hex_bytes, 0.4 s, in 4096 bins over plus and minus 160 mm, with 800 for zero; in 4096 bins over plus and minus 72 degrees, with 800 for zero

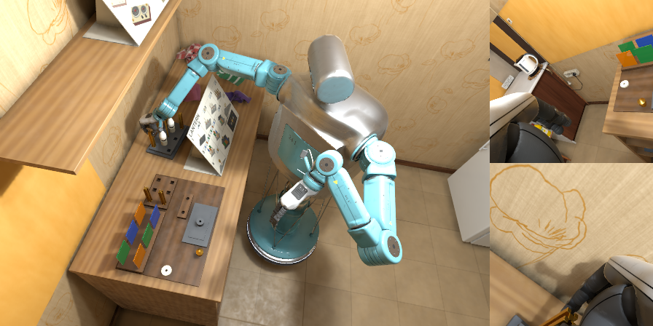R -376 1144 962, -3 100 1, -95 -3 32, 2, tips 16 35 124, 17 58 125, 7 45 63. L 193 885 444, 0 100 0, 77 0 64, 96, tips 15 12 123, 21 -106 124, 4 -106 125. Base. Camera 1271, 5 82 58, 100 -7 0

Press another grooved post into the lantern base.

7FE8037E1800800800FFF7DC6E88757DA913889800800800800800800800800800000800800800800800800800800800800800800
